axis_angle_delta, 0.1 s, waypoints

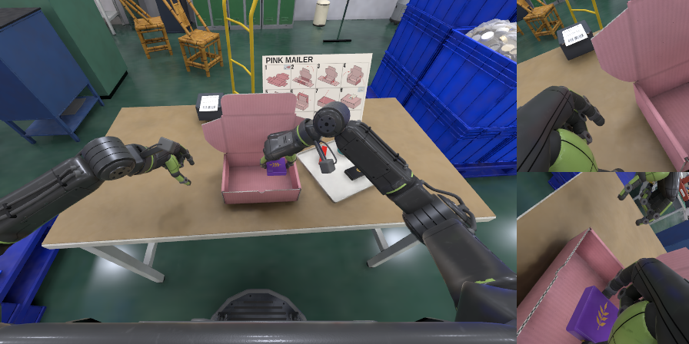R 487 -52 926, 25 2 -97, -5 100 1, 36, tips 15 11 124, 15 78 125, 6 45 63, -10 43 56, -22 42 51. L 457 200 936, 2 -34 -94, -100 -6 0, 37, tips 15 -11 124, 15 -83 125, 6 -44 75, -10 -40 66, -22 -39 59. Base. Head 0 52. Camera 98 1 1394, 61 0 -79, 0 -100 0

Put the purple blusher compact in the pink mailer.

right position: -0.3 4.9 -0.8; rotation: 0.77 -0.39 -0.50 0.3; gripper: 2.1; thumb: 0.1 1.9 -0.2; index: 0.2 -1.8 -0.3; middle: 0.0 0.0 0.0; ring: 0.0 -0.1 0.0; little: 0.0 0.0 0.0
left position: 0.0 -0.1 0.0; rotation: 0.58 -0.80 0.17 0.1; gripper: 3.8; thumb: 0.0 0.1 0.0; index: 0.0 -0.1 0.0; middle: 0.0 0.0 0.0; ring: 0.0 0.0 0.0; little: 0.0 0.0 0.0
base: 0.0 0.0 0.0
head: 0.1 0.0
